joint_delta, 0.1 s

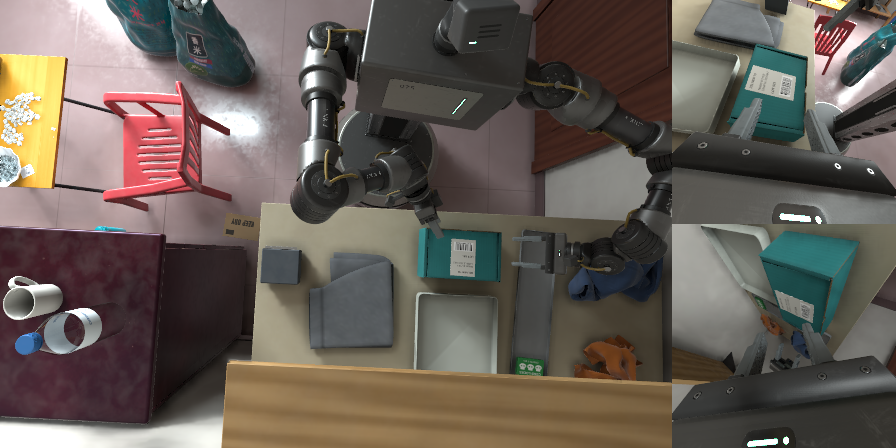R joints 109 -2 -108 131 -52 -51 105, 421 110 205, 52 62 -58, -70 -7 -71, 50. L joints 69 78 -70 106 -55 40 -135, 451 352 181, 8 -82 -57, -100 -10 -1, 60. Torso joints 706. Base. Camera 536 -162 1235, -7 -1 -100, -17 99 0

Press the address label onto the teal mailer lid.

R500500500500500500499500 L514507501478468524474500 B500500500
